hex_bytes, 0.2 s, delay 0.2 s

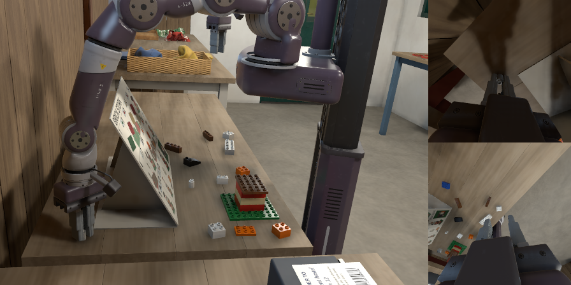R 26 202 1523, 0 100 0, 51 0 86, 37. L -249 504 750, 0 100 0, 63 0 77, 14. Base. Camera 525, 2 35 94, 100 -7 0

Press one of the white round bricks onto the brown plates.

8008008008008008009A273380D75B7FA7FB800FF0800800800
